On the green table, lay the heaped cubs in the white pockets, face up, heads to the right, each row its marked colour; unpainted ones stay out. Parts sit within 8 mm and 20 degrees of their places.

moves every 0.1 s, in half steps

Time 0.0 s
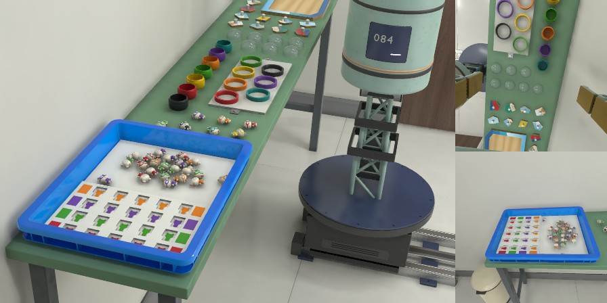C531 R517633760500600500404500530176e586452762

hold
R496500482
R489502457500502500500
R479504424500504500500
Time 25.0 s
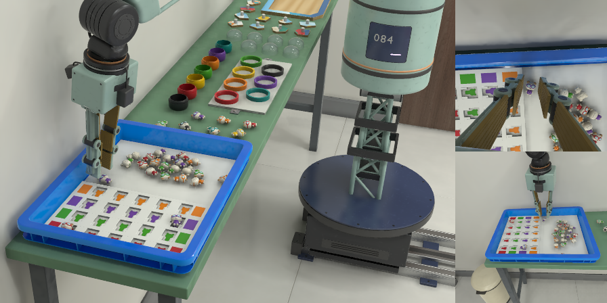C531 R435699567487599506547501588031e526592646

R498528504500516500500
R498526504
R498516502
R500504500500500500488
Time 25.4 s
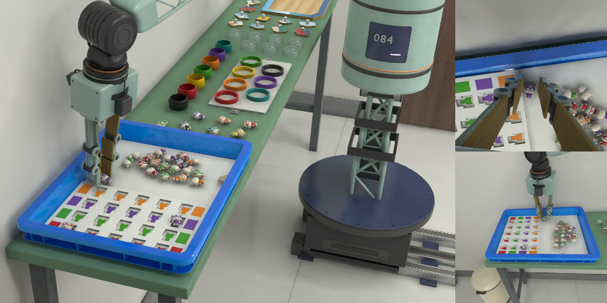C531 R435704568488599507555501584031e525597646

R500502500
hold
hold
hold
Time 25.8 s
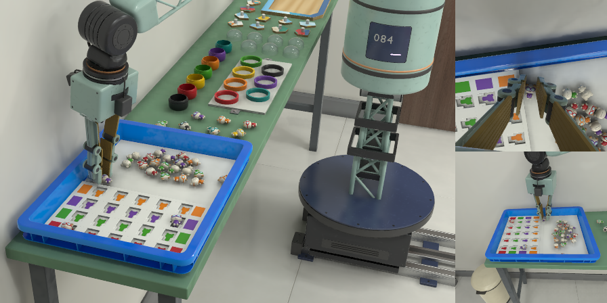C531 R435704568488599507555501584021e525598646

hold
R500498500500500500497
R500478500
R504456496500504500500
R525442475494526501500
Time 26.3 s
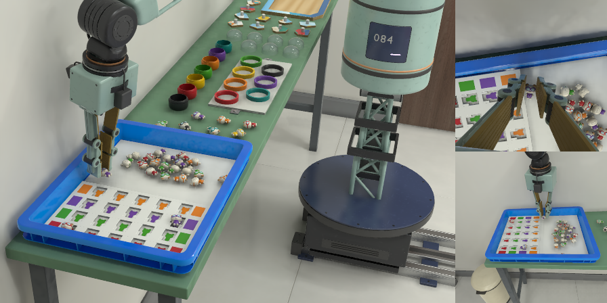C531 R436698567488599507557501582021e526594646

R553452454490550499500
R569468438486570498500
R571486435485578496500
R567500436485580494500
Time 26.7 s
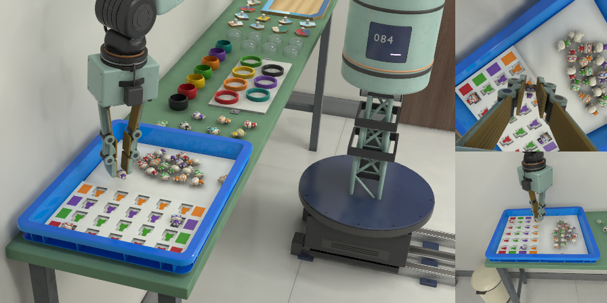C531 R449693555491600502589507544021e531586642

R567504438485580494500
R569510436485582492500
R571518433485582490500
R563528440489568489500
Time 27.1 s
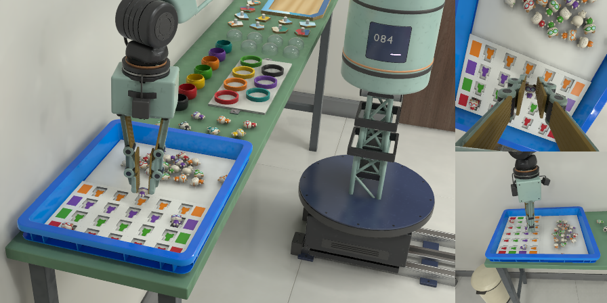C531 R464696542496600496599503487021e537587637

R547532456493548493500
R525524475493528495500
R511514489
hold
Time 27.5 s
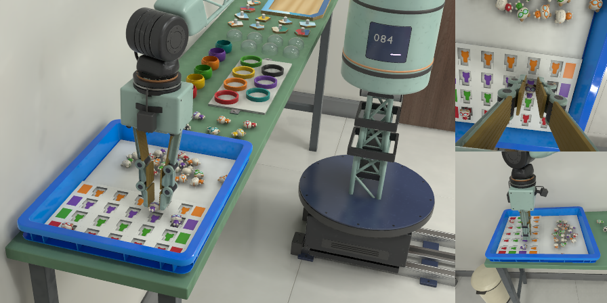C531 R469700537498600494595500470021e540590634

hold
R500502502
R500510502
R500522500
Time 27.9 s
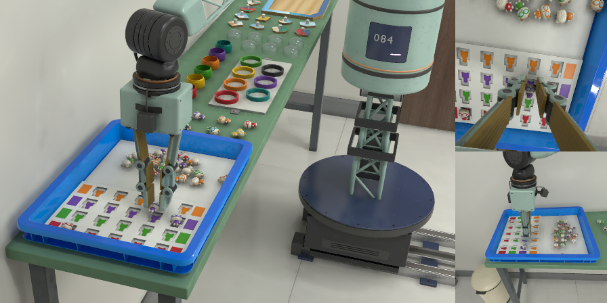C531 R469701537498600493595500470021e540590634

R498526500500498500500
R500520500
hold
R500502498500500500512
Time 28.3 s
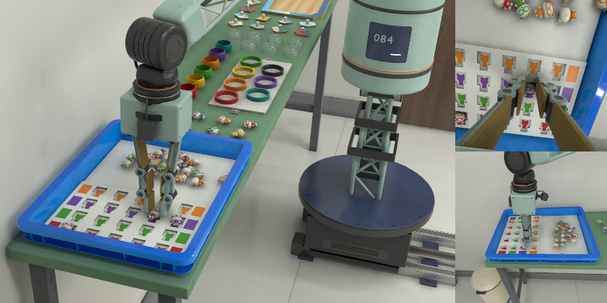C531 R469705537498600493596500471021e539593634

hold
R500500500
hold
hold
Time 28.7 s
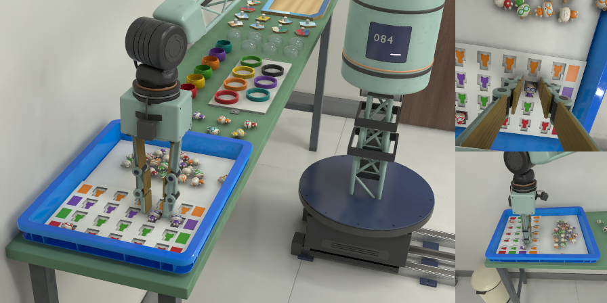C531 R468704537498600494596500471033e539593634

hold
R500498500
R500482500
R500462502498500500500
R505456511494494499500
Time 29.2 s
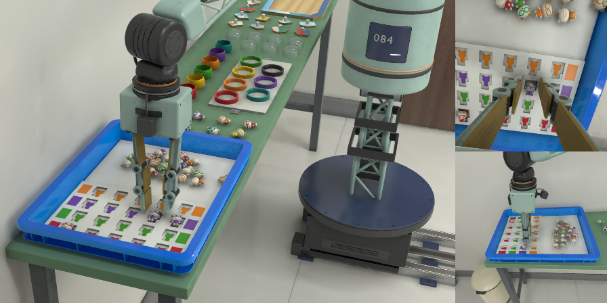C531 R469701537498600493596500471033e540589635

R513464525490490497493
R519478538487484495500
R524482548483482496500
R525488556479478496500
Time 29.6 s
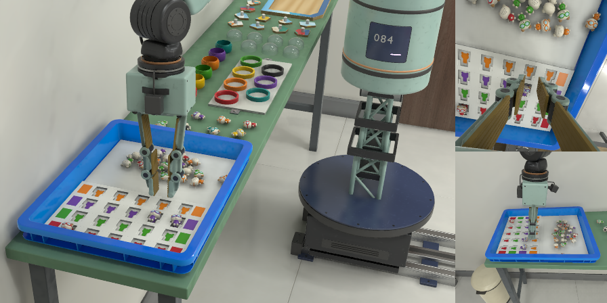C531 R472696544501599484598496481026e539564641

R527490561475474495500
R527494561475472495500
R525500557475474495500
R526502553477474497500
